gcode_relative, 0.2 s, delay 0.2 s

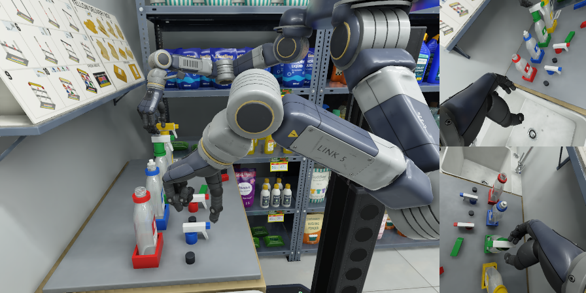R 563 -169 317, -13 -24 -96, 48 83 -27, 27, tips 15 26 124, 24 68 125, 6 69 125, -10 40 66, -21 39 60. L 408 311 300, 0 0 -100, -81 59 0, 57, tips 15 -11 125, 24 -83 126, 6 -83 126, -10 -40 66, -21 -39 59. Base. Camera 384 679 563, -5 -93 -36, -100 5 -1

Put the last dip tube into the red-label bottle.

T1 G91 G1 X-22.6 Y-28.7 Z0.3 A1.1 B-0.6 C-7.9 S28.0
T2 G91 G1 X-0.2 Y-1.2 Z0.4 A0.0 B0.0 C0.0 S57.3
